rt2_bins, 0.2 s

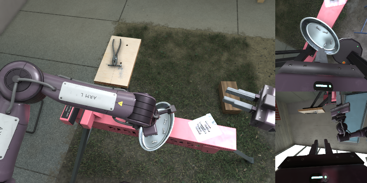R 498 -301 376, 26 96 -9, -96 25 -8, 21. L 449 -78 140, 19 -4 -98, -91 -39 -16, 0. Camera 191 -131 878, 47 16 -87, 22 -97 -6

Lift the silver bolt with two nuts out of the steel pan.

0 127 128 128 128 128 128 207 127 126 116 131 137 117 213
